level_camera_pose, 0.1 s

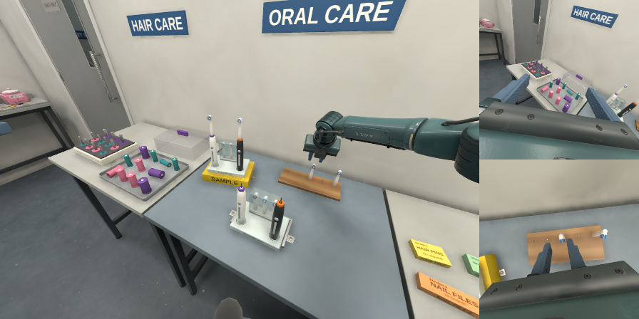R 305 385 570, 18 88 44, 93 -1 -36, 30. L -484 130 271, -16 19 97, 98 -4 18, 110. Base. Head -3 34. Camera 522, 0 57 82, 100 0 0
R576596393518588544593499464030 L379532318484519597598496518110 B500500500 E500500

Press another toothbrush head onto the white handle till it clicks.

R578600396518587545593500464030
